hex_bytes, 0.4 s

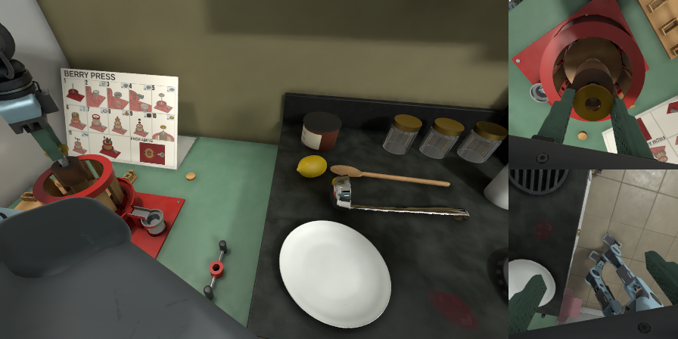R 374 146 -13, 0 100 1, 29 1 -96, 110. L -415 309 397, 0 100 0, -57 0 82, 41. Base. Head 33 43. Camera 1372, 0 68 73, 100 0 0

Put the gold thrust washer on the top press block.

8008008008008008000008197F4871800800800B83800800800800800
